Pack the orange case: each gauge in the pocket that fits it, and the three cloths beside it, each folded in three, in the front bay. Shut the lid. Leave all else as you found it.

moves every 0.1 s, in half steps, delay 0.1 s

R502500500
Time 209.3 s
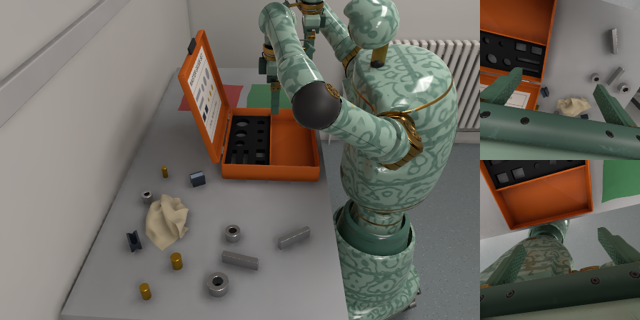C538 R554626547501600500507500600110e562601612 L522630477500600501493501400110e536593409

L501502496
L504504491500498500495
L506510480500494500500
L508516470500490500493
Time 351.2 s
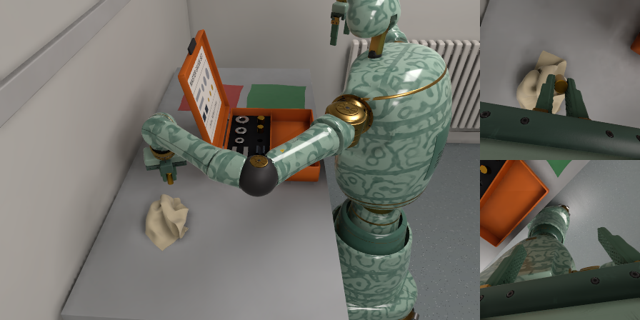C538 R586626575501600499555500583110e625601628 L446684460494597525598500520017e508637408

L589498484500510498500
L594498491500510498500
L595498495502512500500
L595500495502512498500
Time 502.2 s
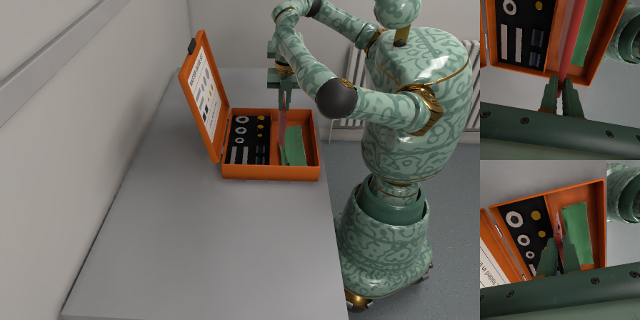C538 R536657564500600500600500494010e567610629 L533656510500600500600500494009e554609442

R504512497 L505510497
R505514497 L507514494
R505518497 L507518494
R505520495 L507520494
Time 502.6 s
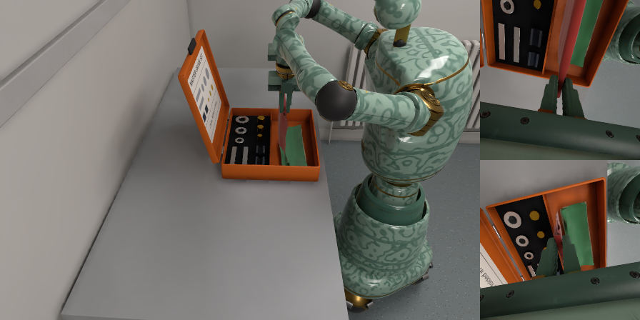C538 R536660564500600500600500494010e567612629 L533658510500600500600500494009e554610441

R505520495 L507522494
R505520495 L507522493
R507520494 L507520494
R507520494 L507520494
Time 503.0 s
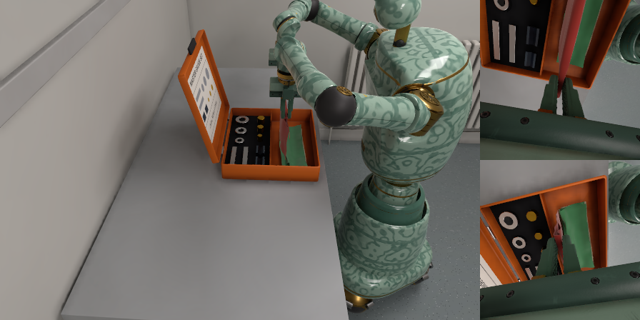C538 R537664563500600500600500494010e566614629 L534663508500600500600500494009e554613439

R505520497 L507520494
R505520497 L507520496
R508520498 L510520498
R514516499 L514516497
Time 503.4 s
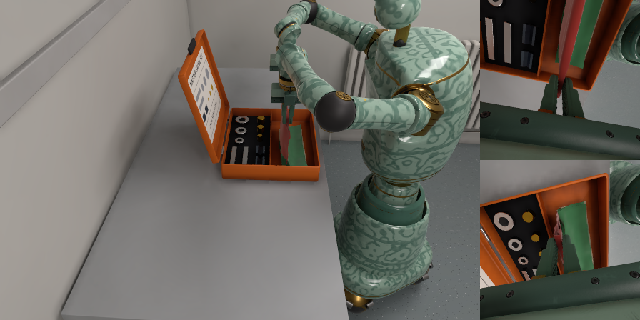C538 R538668562500600500600500494010e565617629 L536667507500600500600500494009e554615438

R518512500 L518512498
R520508500 L522508498
R522508500 L524508499
R522508500 L522506500
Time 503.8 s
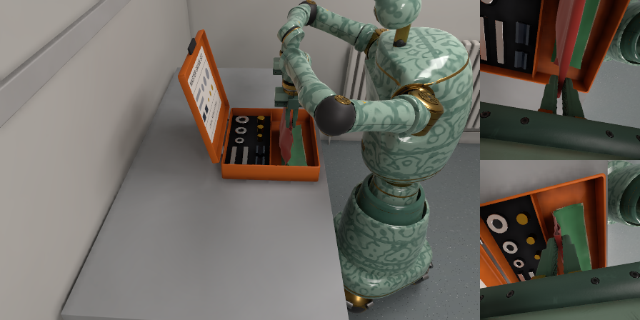C538 R542672561500600500600500494010e565619630 L539670507499600500600501494009e554617437

R524508499 L522506498
R522508500 L522508498
R520510500 L522510498
R518512500 L520514498
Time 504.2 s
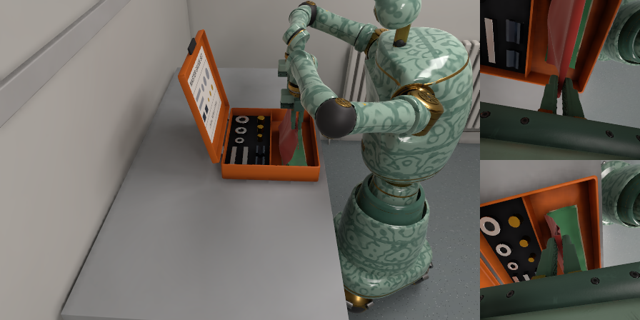C538 R546673561500600500600500494010e565620631 L543672507499600500600501494009e554618435

R516514499 L518516498
R516516499 L516516499
R516518499 L514516499
R515518501 L514518499
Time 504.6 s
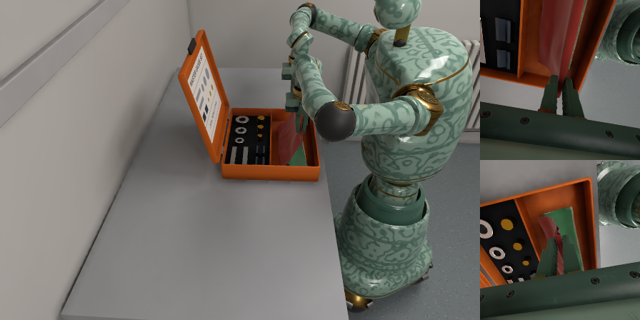C538 R550676561500600500600500494010e565622632 L547675507499600500600501494009e554620435

R515518501 L516518499
R514518499 L516518499
R514518499 L516518499
R514518499 L514518499
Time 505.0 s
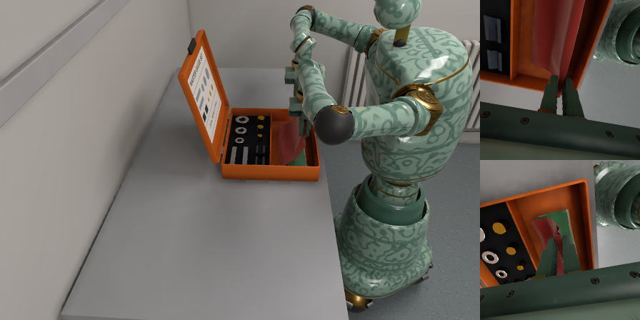C538 R553680561500600500600500494010e565625632 L550679507500600500600501494009e553622435

R516518501 L514518499
R514518499 L514518497
R514518499 L516518497
R514518499 L516518499
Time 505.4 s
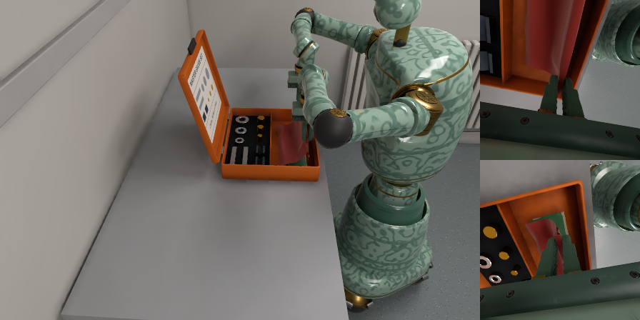C538 R555685561500600500600500494010e564627633 L553684506499600500600501494009e553625434

R515518501 L514518499
R515518501 L514516499
R514516499 L514516499
R512514500 L514514499
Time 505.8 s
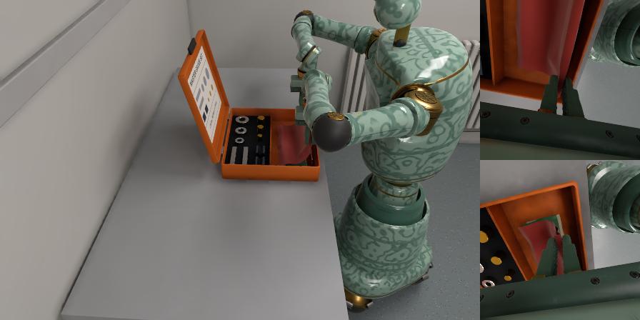C538 R558689560500600500600500494010e564630633 L556687506500600500600501494009e553627434

R510512500 L512512498
R508508500 L508508498
R506504499 L504504499
R502502500
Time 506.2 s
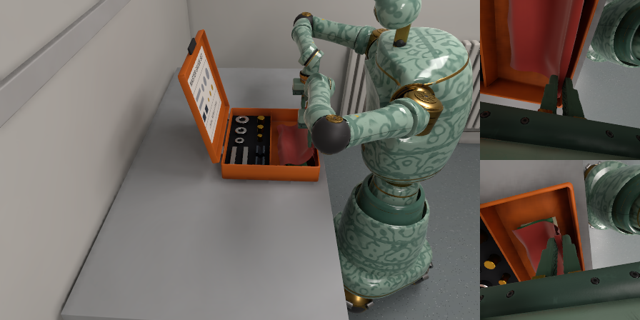C538 R560691560500600500600500494010e564631633 L558690506500600500600500494009e552629434

hold
hold
hold
L500500500
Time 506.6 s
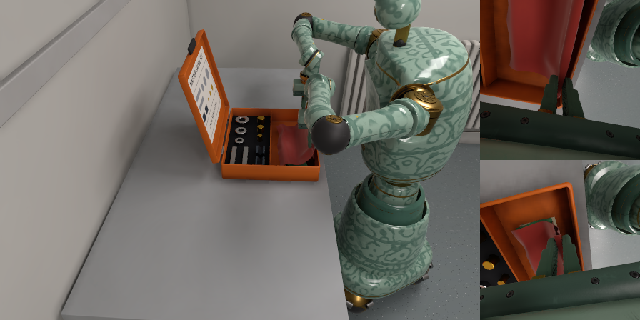C538 R560692560500600500600500494010e564632633 L558690506500600500600500494009e552629434

R496500501 L498500500
R492500502 L492502500
R488502502 L488502500
R484502501 L484502499
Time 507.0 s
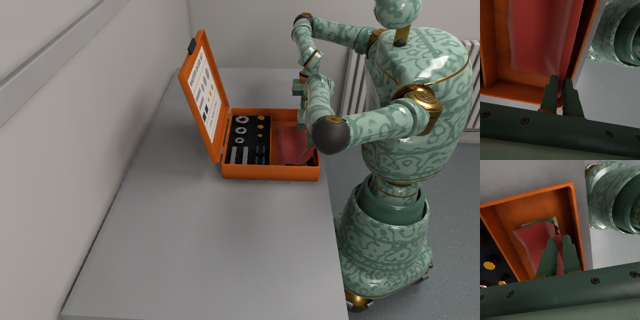C538 R560692560501600500600499494010e564632633 L557691506500600500600500494009e552629435

R482502502 L484504499
R482504502 L482504500
R482506502 L482506502
R482506502 L482506502
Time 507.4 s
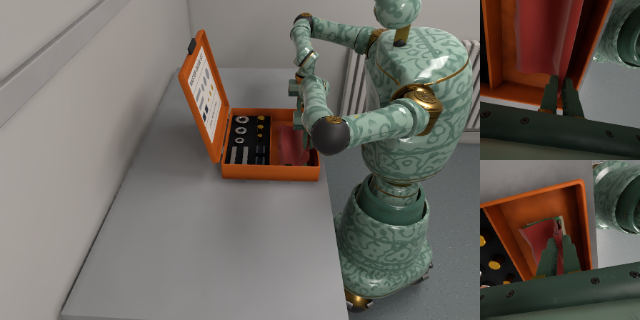C538 R556693561501600500600499494010e564632633 L553692506500600500600500494009e552629435

R482506502 L482506500
R482508502 L482508500
R482510502 L482510500
R484510501 L484510501
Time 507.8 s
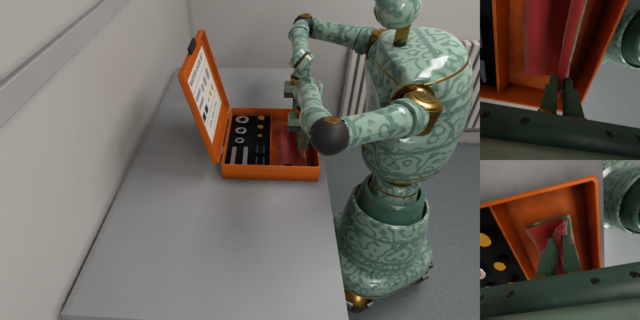C538 R552694561501600500600499494010e564633632 L549693506500600500600500494009e552630435

R484508501 L484508501
R484508501 L484508501
R484510501 L484510501
R484510501 L484510499
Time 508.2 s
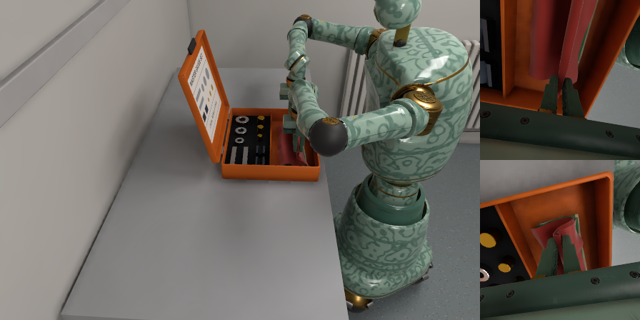C538 R548696561501600500600499494010e563634632 L545695507500600500600500494009e551631436

R484510501 L484510499
R484510501 L484512501
R484512501 L486512501
R484512501 L484510501500500500500
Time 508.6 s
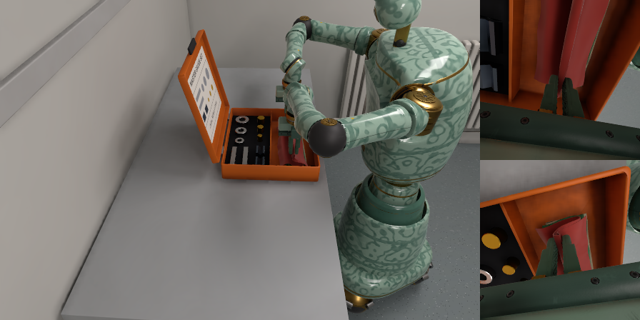C538 R544699561500600500600500494010e563635631 L542698507500600500600500494009e551632436

R486510501 L484510499
R486508503 L486510501
R488508502 L490508500
R492504502 L494504499
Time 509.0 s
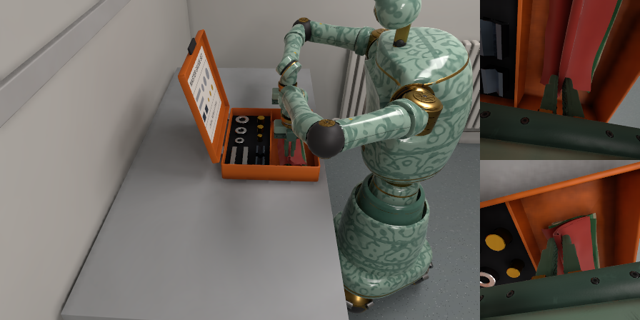C538 R541701561501600500600499494010e562636630 L538700507500600500600500494009e550634437

R496502499 L496502499
hold
hold
hold
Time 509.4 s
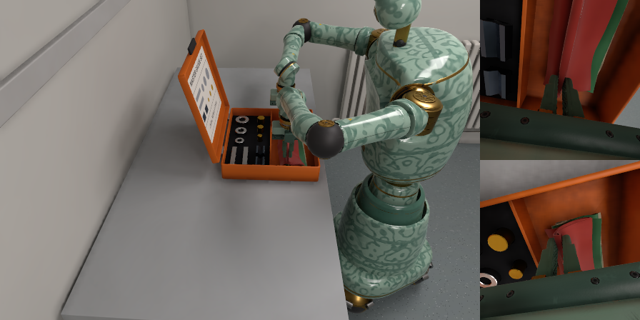C538 R540702561500600500600500494010e562637630 L537701507500600500600500494009e550634437

hold
hold
R500498502500500500514 L500500500500500500515
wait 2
L502498502
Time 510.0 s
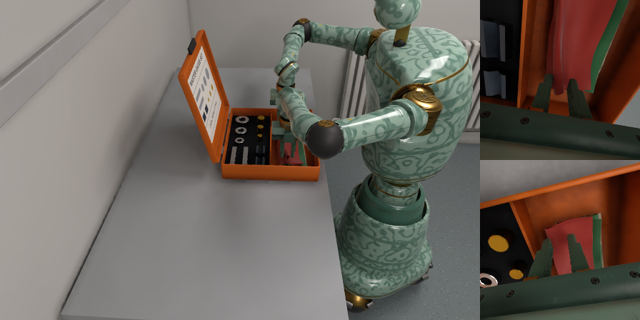C538 R540702562500600500600500494024e562636630 L537701507500600500600500494024e550634437

hold
R502500500
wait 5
R502498498
hold
hold
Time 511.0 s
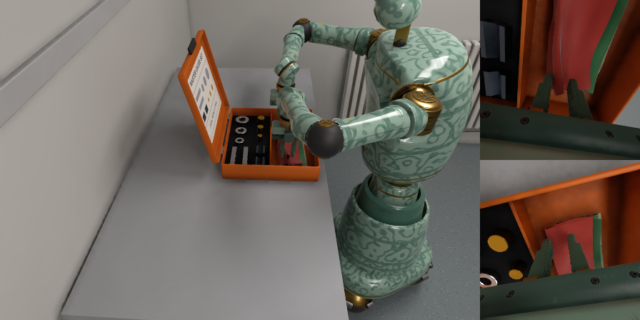C538 R540702562500600500600500494024e562636630 L537701507500600500600500494024e550634437

hold
R498500500 L498498500
R496498501 L496498499
R492498500 L492498500
R488496500 L488496500
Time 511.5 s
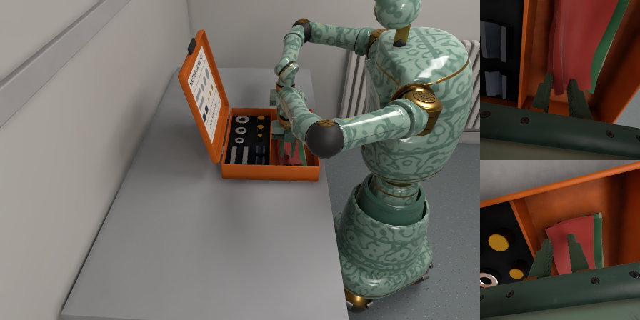C538 R539702561500600500600500494024e562636630 L537701507500600500600500494024e550634438

R484494501 L482494502
R482490502500500500503 L480490502500500500503
R482484502 L482484500
R484476501500500502506 L484476499500500500505
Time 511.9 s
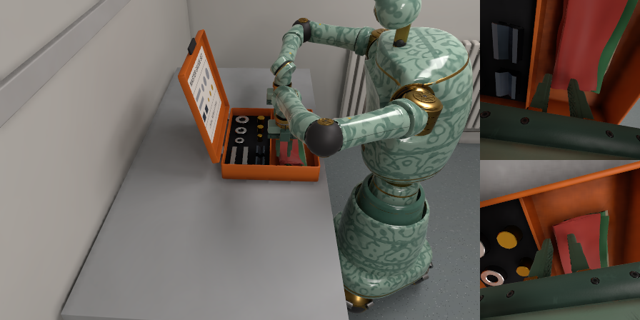C538 R536701562501600500600499494027e562636629 L533700508500600500600500494027e550633438

R484468503 L483468497
R485462505500500500506 L487462495500500500506
R481464508 L487462488
R476466511500502500505 L487466484500500500505
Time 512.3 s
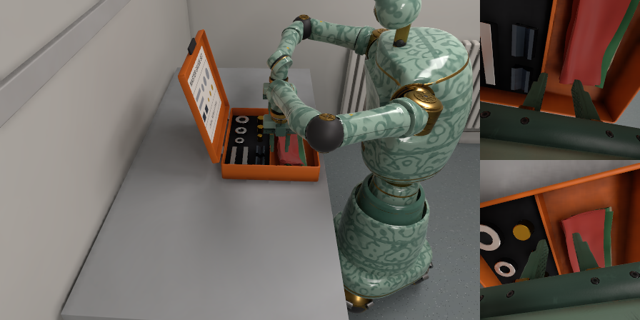C538 R532695562500600500600500494039e562632628 L530694507500600500600500494038e550630439

R476470513 L490472482
R478474513500500500503 L491474484498500500504
R482478512 L492478483
R484482509 L493482487
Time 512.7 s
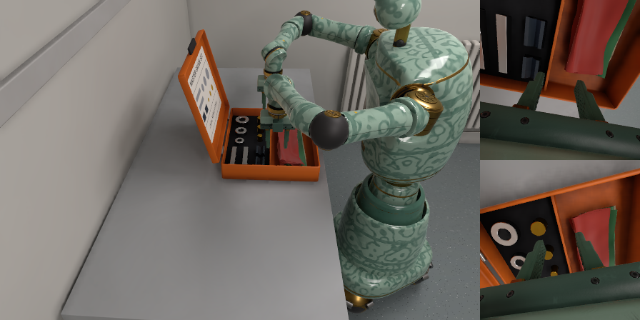C538 R527689565500600500600500494047e562628628 L527688504500600500600500494047e552626436

R486484509 L496486489
R489488506500500502503 L496488491500500500503
R495492503 L499490494
R496494503 L499494496
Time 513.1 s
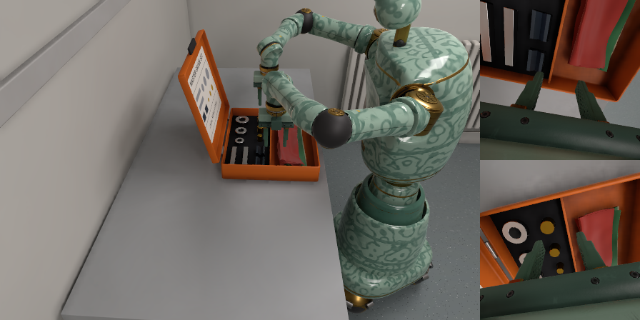C538 R524686567500600500600500494050e562626628 L526685501500600500600500494050e553624435

hold
hold
hold
R500498500500502498500 L502498498
R500498502500506498500 L503496495
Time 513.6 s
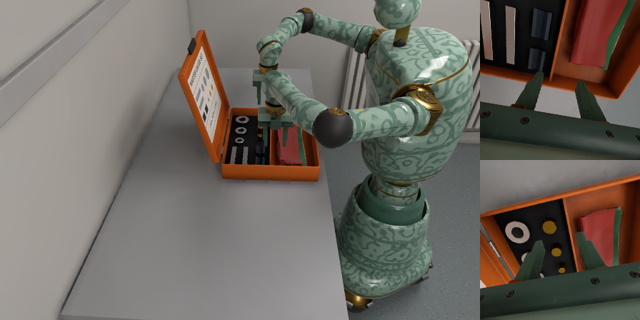C538 R523685567500600500600500494050e562626628 L525684501500600500600500494050e553624435

R499496504498512498500 L504496491
R497494507496518499503 L505494487500500500504
R494492509494524499500 L507494482
R492490512491528498504 L508492480
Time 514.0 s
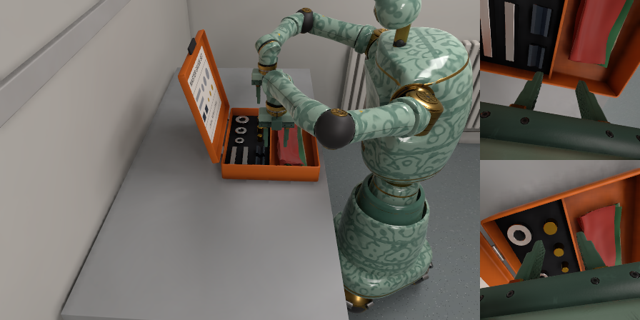C538 R523685568501600498599499486050e563626629 L526683499500600500600500494054e554624433

R493488514491532498500 L509490476
R491488516491536498500 L511490471500500500505
R489488515491538498500 L510490469
R489488515489538496500 L512490471500500500503
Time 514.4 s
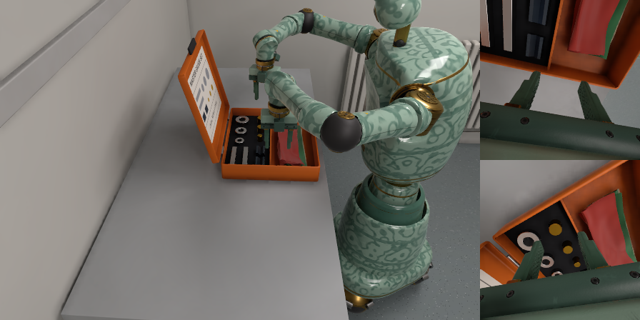C538 R521683571501600492593496464054e564628633 L528682494500600500600500494059e557623428

R489488515489538496500 L511488471
R489488517491538498504 L511488471
R489486517491538498500 L511490471
R489486517489538498500 L511490471500500500505
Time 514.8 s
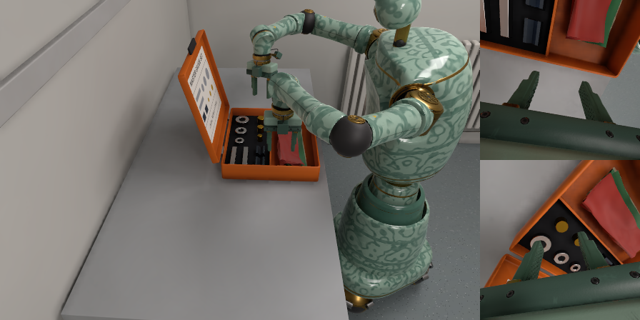C538 R518680574500599485579490440057e566630636 L530680488500600500600500494062e561622423

R489488517489538496500 L511490471
R489488517491538496500 L511488471500500500503
R487486515491536496500 L511490471
R487486515489536494503 L511490471500500500503
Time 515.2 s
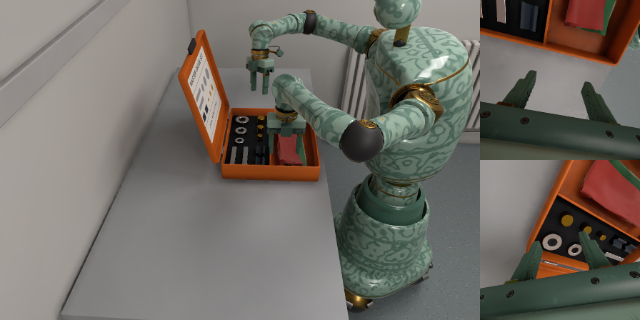C538 R516678577498597478559483421058e569631640 L532678482500600500600500494070e566622418

R487486515486536493500 L511492473
R487484515486534491500 L511492475498500498503
R487484515485532489500 L510494478
R487484515483532487500 L508494478500500500503
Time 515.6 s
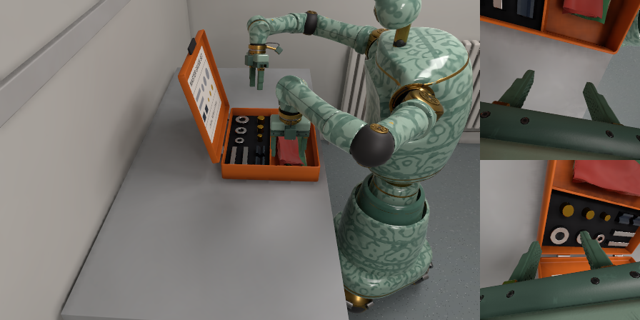C538 R513675581496595470536473410061e570633642 L534676476500600500600500494076e570622414

R486484513483534487500 L510494478
R486482513483534487500 L510494478500500500503
R485482515483532487500 L510494478
R485482515483532487500 L510494478500500500503
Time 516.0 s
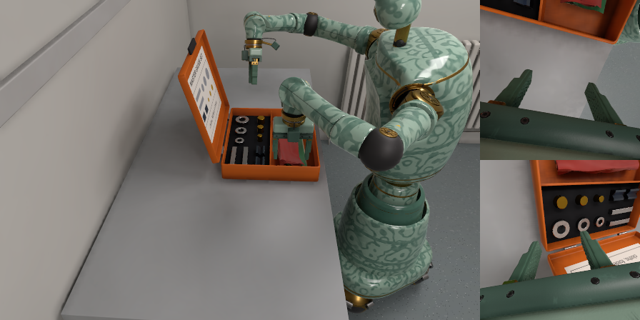C538 R509672583496591460510460409061e572635644 L535675471500600500600500494082e574623411

R484482513483532487500 L510494478
R484482513483532487500 L510494478500500500503
R483482516481532488500 L510494478
R485482515481532488500 L510494478498500500503
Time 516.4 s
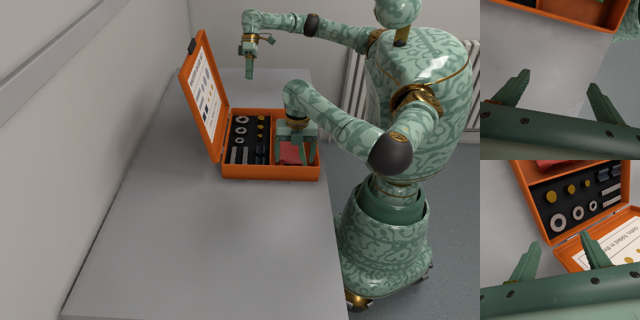C538 R506668587494586450485449415061e573637645 L537674466500600501600500494088e579623407

R483482516483534487500 L510494478
R482482514483534487500 L510494478500500500504
R483482516483532487500 L510494478
R483482516483532487500 L510494478
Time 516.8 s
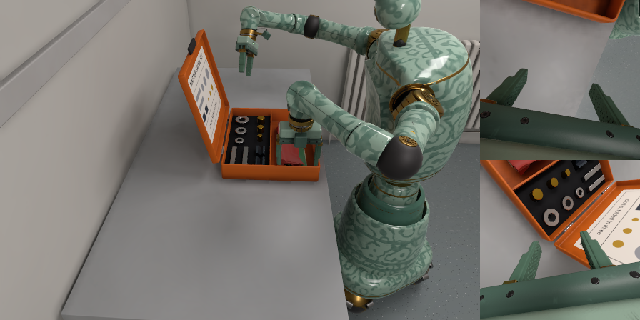C538 R502664590489580441460442429061e574638646 L539673462500600500600500494095e583624405

R483482516483532485500 L510494478
R482482514483532485500 L508494478500500500505
R482480512481530486500 L508496480
R481478508480528484500 L509496482
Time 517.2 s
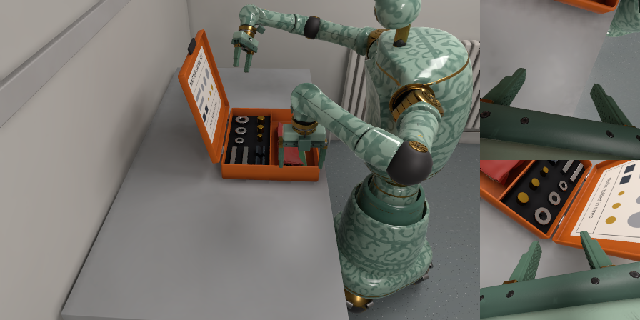C538 R498661593482574435439440448061e575640647 L541672457500600501600500494100e587626402

R480476504480526482500 L507496484
R480474502480524480500 L505496487
R480474500477522478500 L506498489
R479472498477522476500 L506500491498500498503
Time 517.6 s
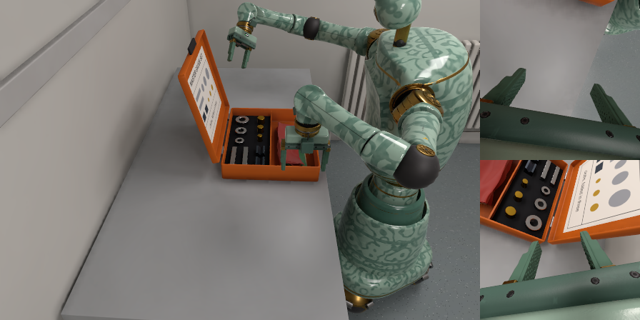C538 R494656594478566428423443471061e574640646 L542671454500600501600500494100e590627401

R479472496477522476500 L506500491
R479472496477522478500 L506500489500500500500
R477472497477520478500 L506498489
R477470497477520476500 L506498491
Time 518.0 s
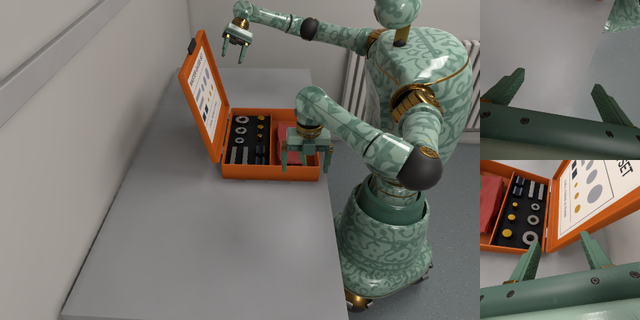C538 R489651594477557422411454493061e571640643 L543671452500600500600500494103e592628400

R477472497477522476500 L504500491
R477472499475522479500 L504500491500500500503
R477472499475522479500 L506498491
R477472499477522476500 L506498489
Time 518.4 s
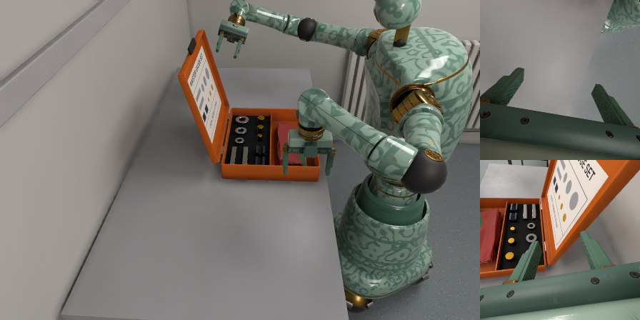C538 R484645593473548416405471514061e568639639 L544672449500600500600500494106e594629399

R477472499477520476500 L506500489
R477472499477520476500 L506500491
R475470499477522478500 L506498491
R476470501477522478500 L506498491500500500503
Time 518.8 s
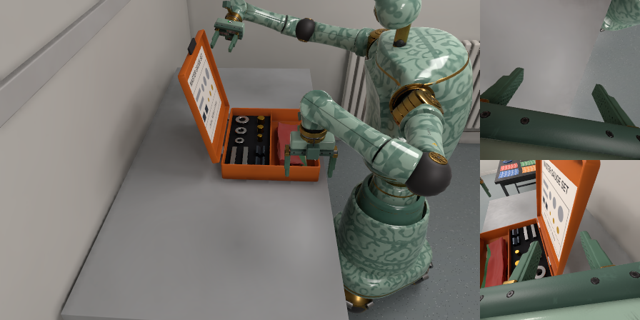C538 R479639593468538413406492532061e566638636 L545672447500600500600500494106e596630398

R480474500478520480500 L504500491
R482476500480518482500 L504500491
R484482499485514485500 L505498493
R488484500487512488500 L503498495
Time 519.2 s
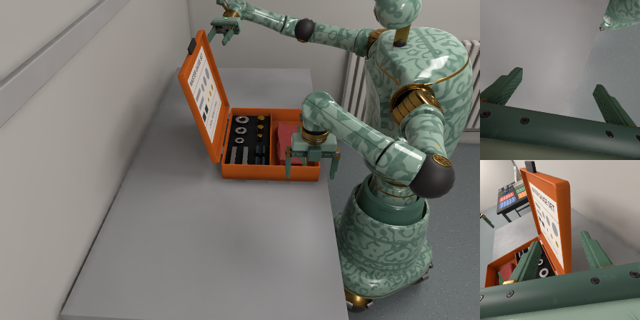C538 R474634593460530413411512545061e565638635 L545672445500600500600500494109e598631397

R492488500490508492500 L501498496
R494492501495506495500 L502500498
R498496500498502498500
hold
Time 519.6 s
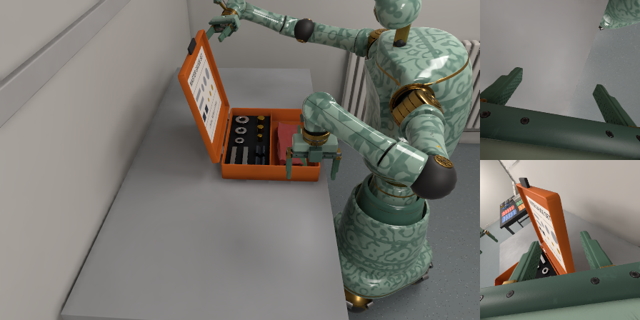C538 R471632593456527414416521550061e564638634 L546671444500600500600500494109e598631397

L502498500
hold
hold
R500498498
R499500496500500500497
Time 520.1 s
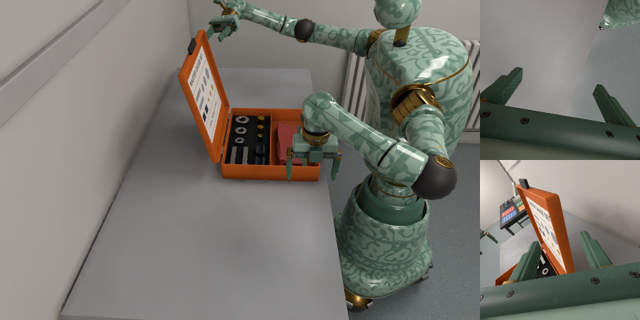C538 R471632593456527414416521550061e564638634 L546671444500600500600500494109e598631397

R498502492
R498502488
R494502483
R492504479500500500495
